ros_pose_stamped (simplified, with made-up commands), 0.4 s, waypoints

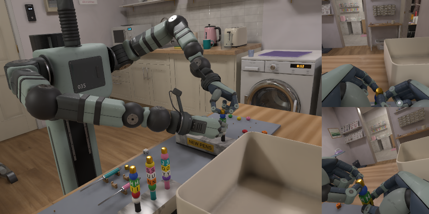R 662 100 108, 4 93 -37, 100 -5 0, 4, tips 13 26 104, 14 46 105, 5 38 52, -8 36 47. L 664 105 139, 25 -66 -71, -93 -37 1, 3, tips 16 -26 91, 16 -46 91, 6 -37 53, -8 -35 48. Base. Camera 1002 -510 410, -66 68 -32, 74 67 -8
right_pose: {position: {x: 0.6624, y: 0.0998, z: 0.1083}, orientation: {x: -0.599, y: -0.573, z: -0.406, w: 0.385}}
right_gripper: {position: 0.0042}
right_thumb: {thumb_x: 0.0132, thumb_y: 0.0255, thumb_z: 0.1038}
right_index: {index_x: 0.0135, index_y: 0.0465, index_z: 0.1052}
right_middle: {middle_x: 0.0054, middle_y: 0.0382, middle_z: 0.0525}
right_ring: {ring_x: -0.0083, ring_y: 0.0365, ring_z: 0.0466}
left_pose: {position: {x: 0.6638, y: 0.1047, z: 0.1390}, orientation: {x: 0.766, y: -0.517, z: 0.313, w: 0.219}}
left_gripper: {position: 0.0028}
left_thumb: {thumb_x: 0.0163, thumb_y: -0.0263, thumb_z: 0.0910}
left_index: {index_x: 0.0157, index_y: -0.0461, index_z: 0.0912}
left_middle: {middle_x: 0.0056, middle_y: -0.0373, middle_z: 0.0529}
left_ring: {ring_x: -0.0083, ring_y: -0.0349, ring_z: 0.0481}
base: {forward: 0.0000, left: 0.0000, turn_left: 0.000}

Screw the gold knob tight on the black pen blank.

right_pose: {position: {x: 0.6617, y: 0.1026, z: 0.1083}, orientation: {x: -0.597, y: -0.575, z: -0.405, w: 0.386}}
right_gripper: {position: 0.0000}
right_thumb: {thumb_x: 0.0193, thumb_y: 0.0635, thumb_z: 0.0818}
right_index: {index_x: 0.0226, index_y: 0.0099, index_z: 0.0791}
right_middle: {middle_x: 0.0053, middle_y: 0.0378, middle_z: 0.0529}
right_ring: {ring_x: -0.0083, ring_y: 0.0360, ring_z: 0.0470}
left_pose: {position: {x: 0.6614, y: 0.1006, z: 0.1401}, orientation: {x: 0.597, y: -0.703, z: 0.247, w: 0.295}}
left_gripper: {position: 0.0000}
left_thumb: {thumb_x: 0.0172, thumb_y: -0.0501, thumb_z: 0.0749}
left_index: {index_x: 0.0208, index_y: -0.0260, index_z: 0.0752}
left_middle: {middle_x: 0.0056, middle_y: -0.0369, middle_z: 0.0531}
left_ring: {ring_x: -0.0083, ring_y: -0.0353, ring_z: 0.0477}
base: {forward: 0.0000, left: 0.0001, turn_left: 0.000}
